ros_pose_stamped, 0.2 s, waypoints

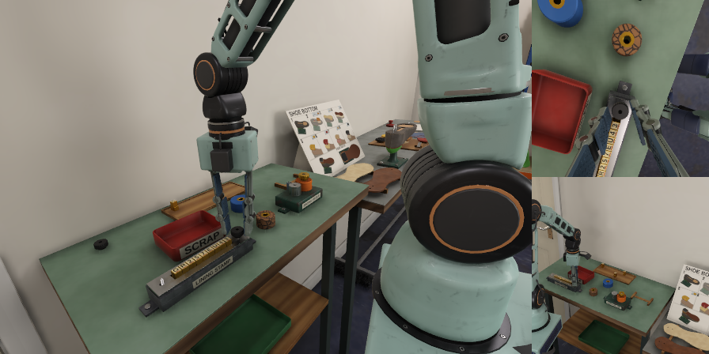R 369 -57 63, 0 0 -100, -96 -28 0, 34. Base. Camera 92 330 343, 44 -82 -36, -89 -45 -5
pose: {position: {x: 0.3688, y: -0.0575, z: 0.0634}, orientation: {x: 0.799, y: -0.602, z: 0.001, w: 0.001}}
gripper: {position: 0.0336}
base: {forward: 0.0000, left: 0.0000, turn_left: 0.000}

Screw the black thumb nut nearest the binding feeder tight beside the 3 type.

pose: {position: {x: 0.3690, y: -0.0577, z: 0.0637}, orientation: {x: 0.926, y: -0.379, z: 0.002, w: 0.001}}
gripper: {position: 0.0331}
base: {forward: -0.0001, left: 0.0002, turn_left: 0.000}
